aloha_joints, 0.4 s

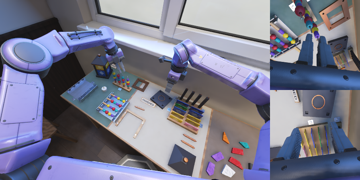R joints 96 38 92 95 56 117 -47, 521 -140 182, 0 0 -100, 91 -42 0, 60. L joints 120 19 39 61 0 -85 -114, 621 156 179, -7 -32 -95, 44 -86 26, 14. Torso joints 676. Base. Head 7 52. Camera 125 9 625, 61 8 -79, 12 -99 0
[2.088, 0.339, 0.676, 1.071, -0.003, -1.480, -1.988, 0.15, 1.679, 0.668, 1.598, 1.654, 0.986, 2.038, -0.823, 0.64, 0.676, 0.000, 0.000, 0.000, 0.123, 0.908]

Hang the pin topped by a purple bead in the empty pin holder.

[1.998, 0.307, 0.685, 0.929, 0.214, -1.649, -1.726, 0.15, 1.679, 0.669, 1.598, 1.655, 0.986, 2.038, -0.823, 0.64, 0.676, 0.000, 0.000, 0.000, 0.125, 0.908]
